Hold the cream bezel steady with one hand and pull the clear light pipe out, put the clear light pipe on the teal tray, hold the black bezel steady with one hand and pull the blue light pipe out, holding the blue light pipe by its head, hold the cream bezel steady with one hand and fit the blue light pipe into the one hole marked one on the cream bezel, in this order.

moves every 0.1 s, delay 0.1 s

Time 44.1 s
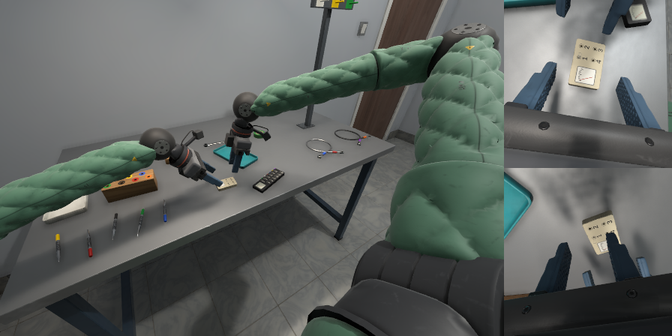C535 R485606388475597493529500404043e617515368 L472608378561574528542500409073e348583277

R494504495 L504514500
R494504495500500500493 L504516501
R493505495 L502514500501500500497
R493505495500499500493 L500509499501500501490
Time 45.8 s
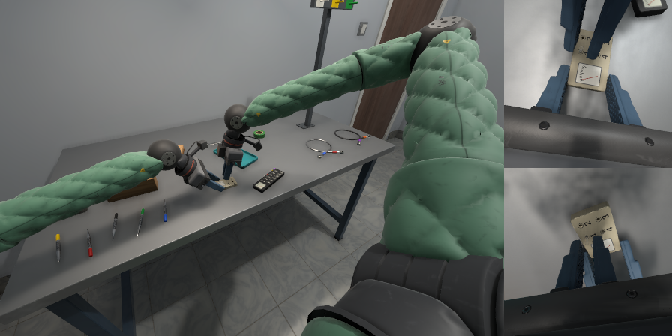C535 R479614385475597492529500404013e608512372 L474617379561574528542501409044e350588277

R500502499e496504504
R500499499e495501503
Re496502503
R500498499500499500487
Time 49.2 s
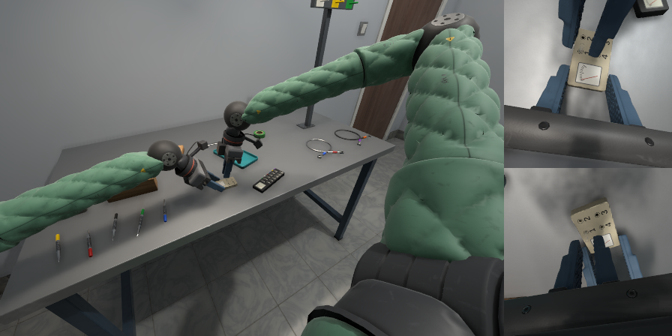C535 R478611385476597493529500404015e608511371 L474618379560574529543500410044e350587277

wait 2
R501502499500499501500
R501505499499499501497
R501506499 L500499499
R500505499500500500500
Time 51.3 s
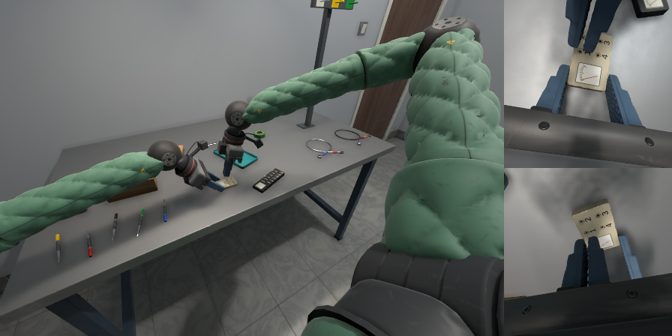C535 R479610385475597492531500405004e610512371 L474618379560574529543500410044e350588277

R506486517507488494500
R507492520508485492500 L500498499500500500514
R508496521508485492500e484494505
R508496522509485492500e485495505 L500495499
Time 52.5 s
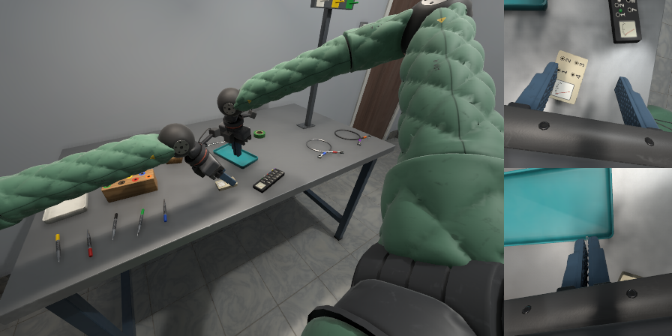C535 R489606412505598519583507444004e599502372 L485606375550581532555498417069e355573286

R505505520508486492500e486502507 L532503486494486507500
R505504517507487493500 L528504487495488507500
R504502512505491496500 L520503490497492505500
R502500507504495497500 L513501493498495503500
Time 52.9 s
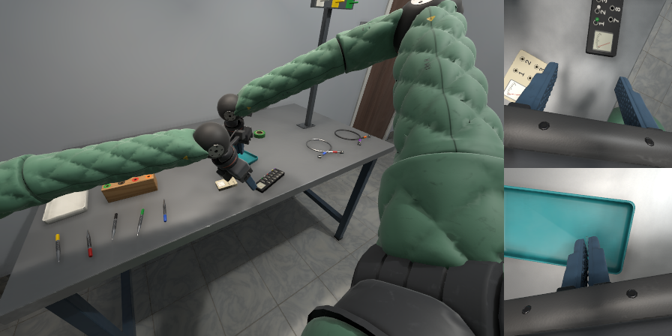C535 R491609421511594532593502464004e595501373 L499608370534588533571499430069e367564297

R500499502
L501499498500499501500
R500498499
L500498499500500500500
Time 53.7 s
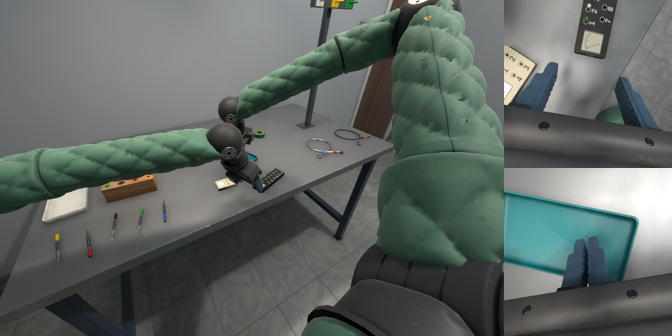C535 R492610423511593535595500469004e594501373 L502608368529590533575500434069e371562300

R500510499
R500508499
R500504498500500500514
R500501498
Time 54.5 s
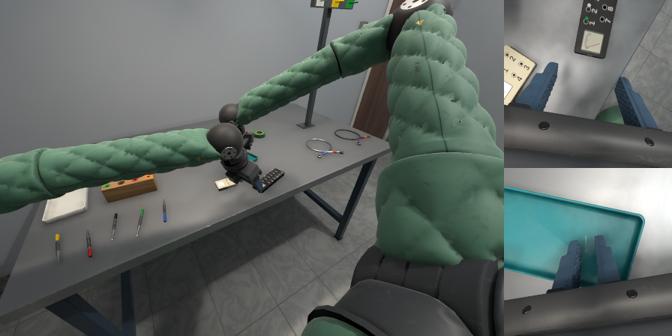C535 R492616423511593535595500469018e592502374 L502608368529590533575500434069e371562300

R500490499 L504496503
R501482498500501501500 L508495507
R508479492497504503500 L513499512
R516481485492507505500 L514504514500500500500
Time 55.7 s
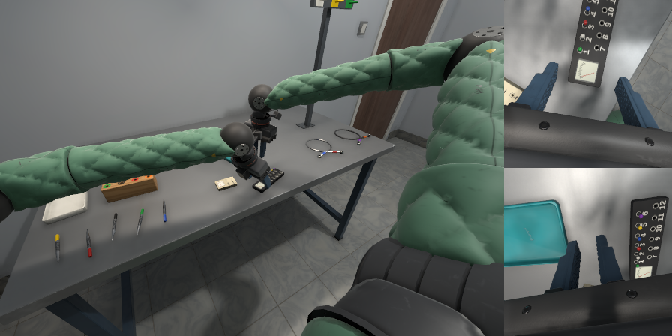C535 R510605406496600502579504439021e627518362 L509611376529590533575500434069e378564305

R522502479488511507500e533546486
R518502482489510506500
R513502485492507505500
R509500490495504503500
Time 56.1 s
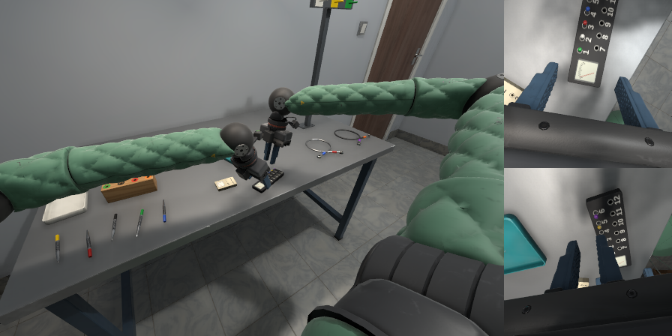C535 R519607398483598487568502427021e643539354 L508611376529590533575500434069e377564305

R504499494498502501500
hold
hold
hold
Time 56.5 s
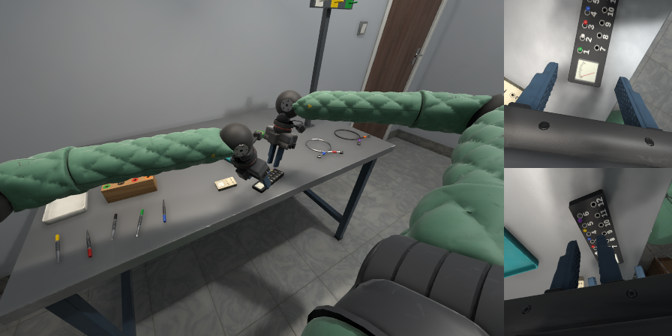C535 R521607395480597483565500424021e646546352 L508611376529590533575500434069e377564305

R499500498500500500497 L502502501500500500496
R498503497500500500496 L503505503500500500490
R497504496 L503509504
R496504495500500500497 L503511504500500500491
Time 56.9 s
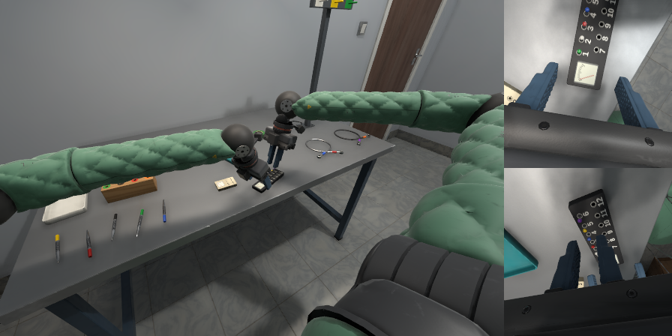C535 R521608395480597483565500424018e646545352 L509613376529590533575500433066e378565305

R496504495 L502510502
R497504495 L500507500500499500493
R497504495 L500504498
R497503496
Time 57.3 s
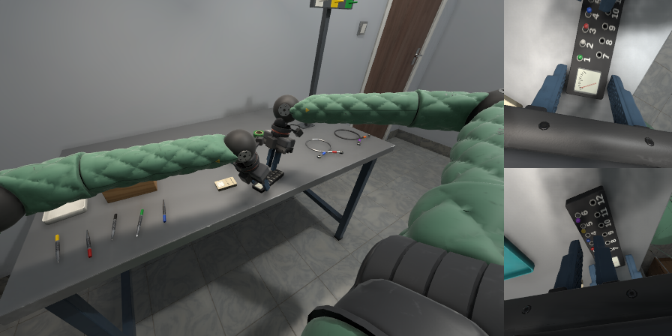C535 R519611393480597483565500424015e645544353 L510618378529590532575500434050e380567306

R498501497
R500499498500500500497
R500499499500500500497
L500498499500500500485
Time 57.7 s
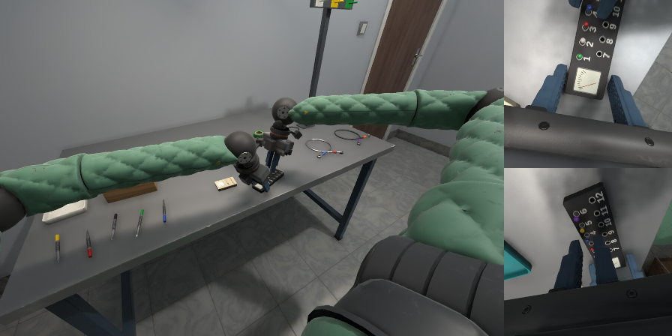C535 R518612393480597483565500424014e645543353 L510618378529590533575500434050e380568306

R500498498
hold
hold
hold
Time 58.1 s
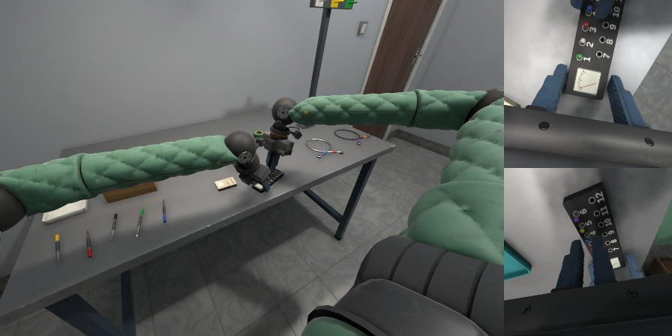C535 R518612393480596483565500424012e645543353 L510618378529590532575499434050e380568306

hold
hold
L499499499
hold
L500500499
L500500499
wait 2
R500502499500499500500
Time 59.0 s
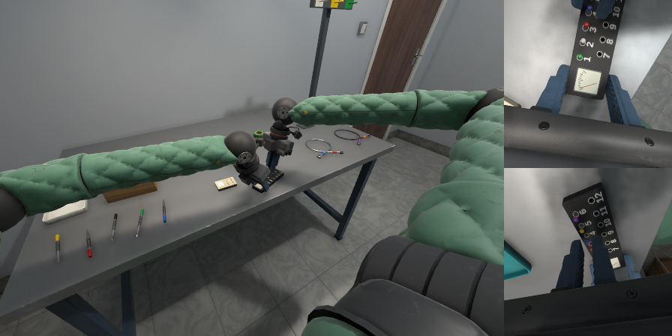C535 R518612393480596483565500424012e645543353 L510618378529590533575500434044e380568306

R500505499
R500506499
R500505498
R500502498
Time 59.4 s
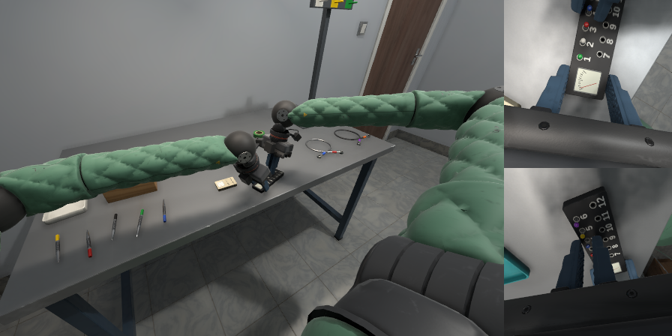C535 R518615393480596483566500425012e644542354 L510618378529590533575500434044e380568306

hold
R500498499500500500488
hold
hold
hold
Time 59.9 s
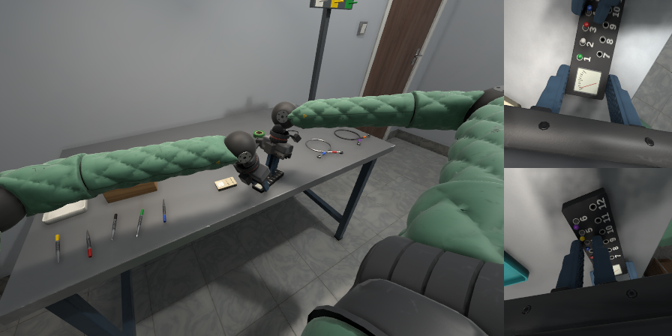C535 R518616393480596482566500425005e644542354 L510618378529590533575500434044e380568306

hold
hold
R500495499
R500493499
R500491498
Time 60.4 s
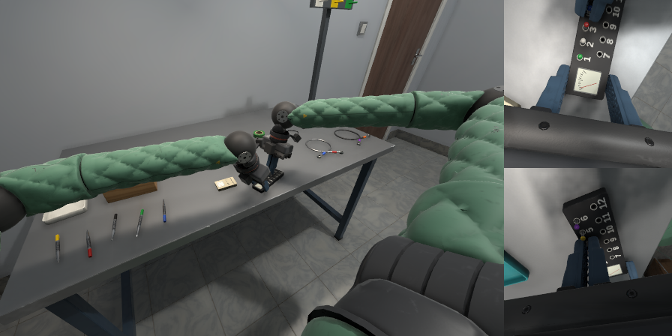C535 R518615393480596482566500425004e644542354 L510618378529590533575500434044e380568306

R500491498
R500491498
R500492499 L500500499500500500515
R500492499
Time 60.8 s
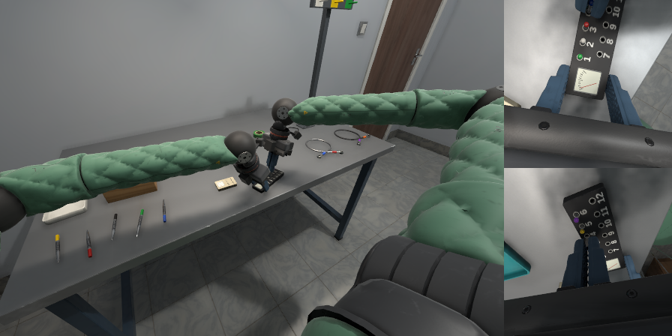C535 R518612393480596483566500425004e644542353 L510618378529590533575500434044e380568306

R500492499 L500500499500500500517
R500492498 L500499499
R500491498 L500496498e501497501
R499491498 L500490498e503496502
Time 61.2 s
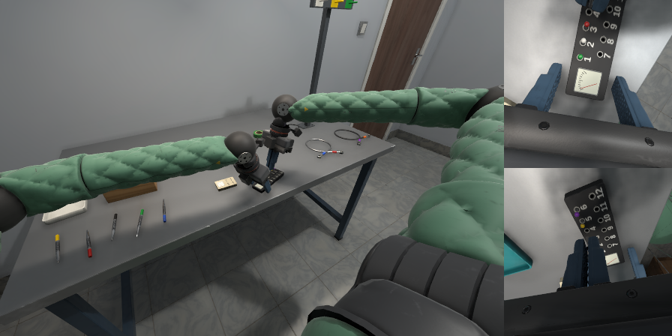C535 R518610393480596482566500425004e644542353 L510618378529590532575499434061e380568306

R498491498501501500500 L498483499501501500505e502496501
R495491498501502500500e493490505 L489477499502503498500e490496495
R491492497500503500500e491489506 L478476499503506496503
R488495497500503500500 L465483499504511494500
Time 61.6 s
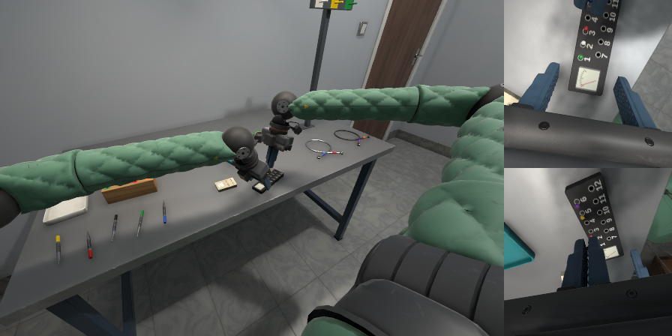C535 R517607393480597483565500424004e644540353 L508613378531589533574500433066e377565305

R487494497500504500500 L454491500506514492500
R488496496500504500500 L450499499506515491500
R488496496500504500500 L451502498506515492500
R487496497500504500500 L455503499506514492500
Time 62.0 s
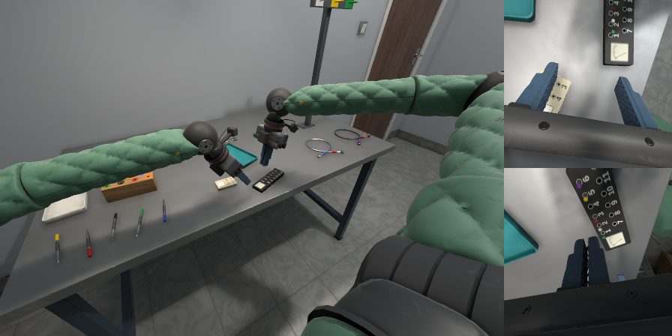C535 R512605392479597484560500420004e641534356 L491608378546583532560498420069e360571291

R486496497500505500500 L461504498505512493500
R483497496500506500500 L472503499504508495500
R478497494500507501500 L482502499502505497500
R471498494500509501500e471474515 L492500499501503499500
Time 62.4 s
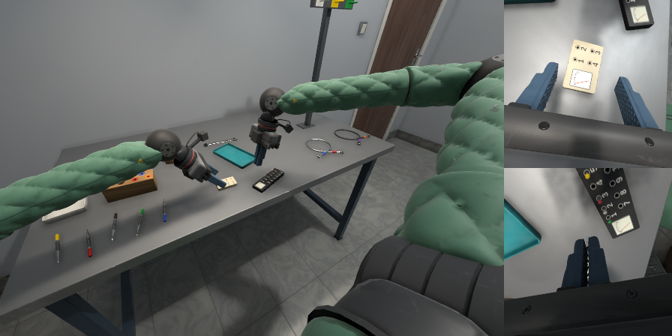C535 R506604391478597486554500416004e636527358 L474610378559575529545499411069e349582278

R466500493501511500500e464473518
R461503492501512500500
R463505492500512501500 L499499498
R471504493500510501500
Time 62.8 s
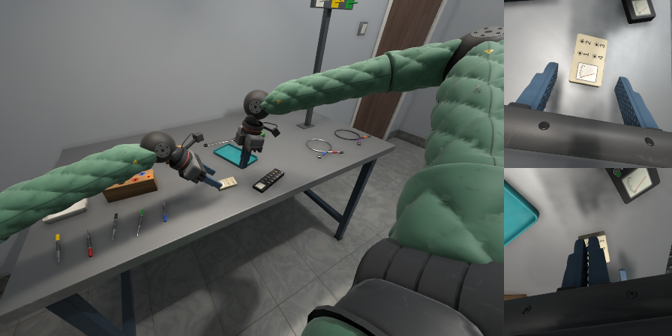C535 R492605389476597490541500409004e622515364 L472611378561575528542500409069e348584276

R481502495500506501500
R491500497500503501500
L501498499
hold
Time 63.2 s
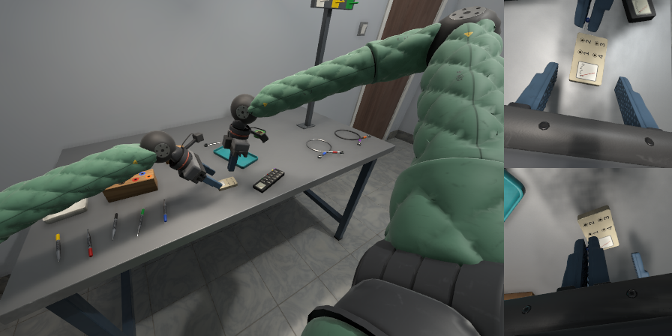C535 R483607387475596492531500405004e613508368 L472611378560575528543500409069e348584276

hold
hold
hold
R498501498 L503501500500500500497
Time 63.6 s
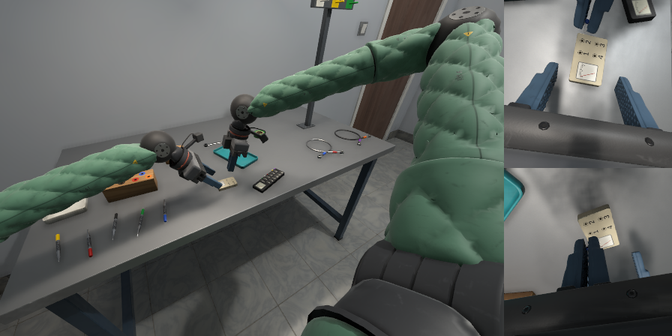C535 R483607387474596492531500405004e613508367 L472611378560575528543500410069e348584276

R496504496 L505505501500499500490
R494505496 L506509502
R494506496 L505511502
R494505496 L503511500501500499500
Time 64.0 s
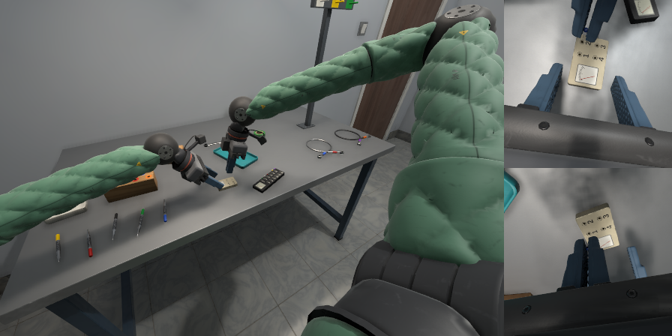C535 R481609386474596492531500405004e611508369 L474613379560575528543499410059e349585277

R495504496 L501508499
hold
R499500498 L500500499500500500497
Re494505505
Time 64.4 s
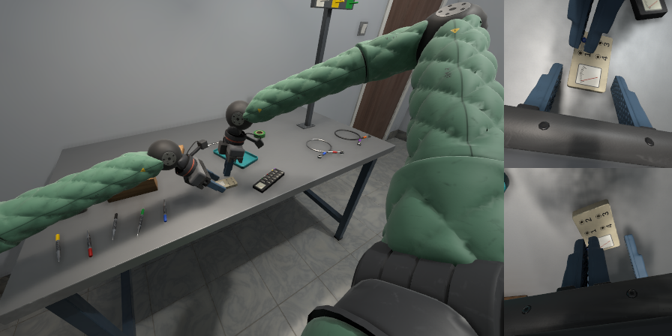C535 R479611385474596492531500405004e608507370 L475617379561574529543500410059e350588277

R500498499500500499500
R500498499 L500498499500500500494
hold
hold
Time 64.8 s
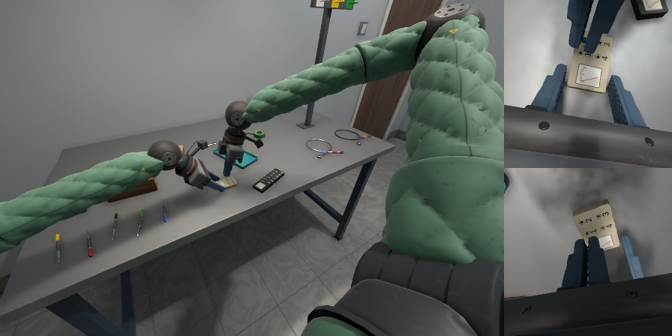C535 R479611385475597492531500405004e607507370 L475617379561574529543499410050e350588277

L500499498500500500485
hold
hold
hold
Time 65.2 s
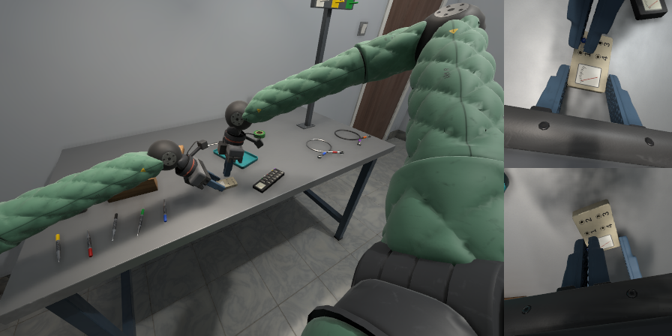C535 R479611385475597492531500405004e607507370 L475617379561574529543499410044e350588277

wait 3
L500500499
hold
hold
R500501498
R499503498501500500500
R499503499
R500501499
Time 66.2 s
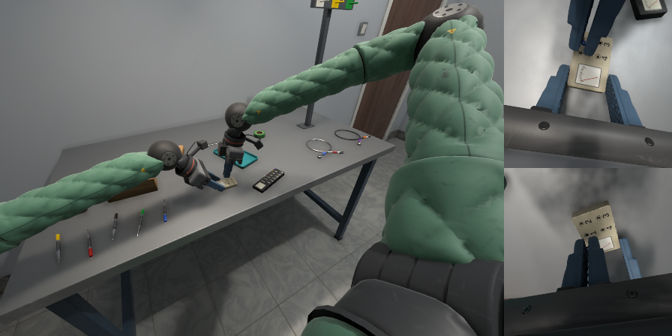C535 R479612385475597493531501405004e607507370 L475617379561574529543499410044e350588277

R500500499
R500500498
R500501498
R500501499
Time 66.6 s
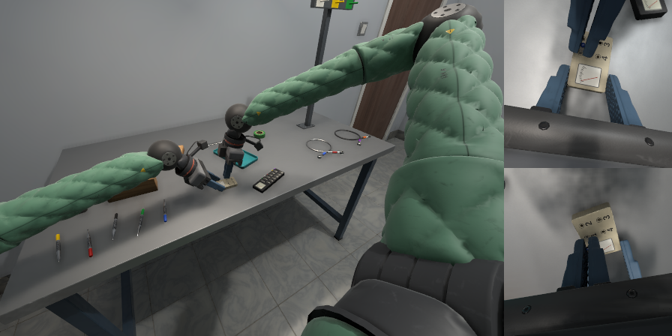C535 R479613385475597493531501405004e606507371 L475617379561574529543499410044e350588277

hold
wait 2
R500500499
R500502499
R500503499
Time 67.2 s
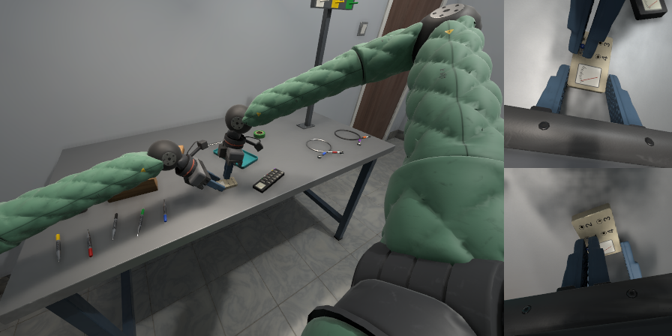C535 R479614385475597493531501405004e606507371 L475617379561574529543499410044e350588277

R500503499
R500503499
R500503499
hold
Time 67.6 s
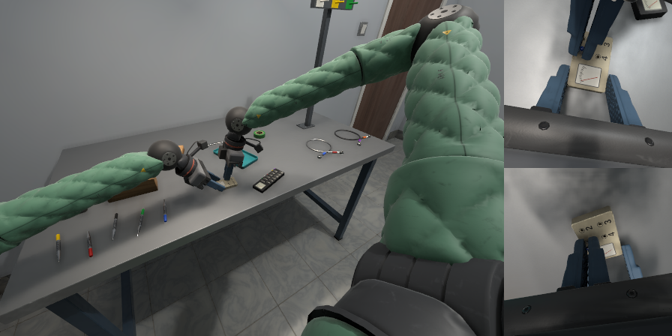C535 R479615385475597493531501405004e606507371 L475617379561574529543499410044e350588277

hold
R500500499
R500499499
R500498499
hold
R500497499
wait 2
R500499498
R500500498500500500510
R500500499500500500509
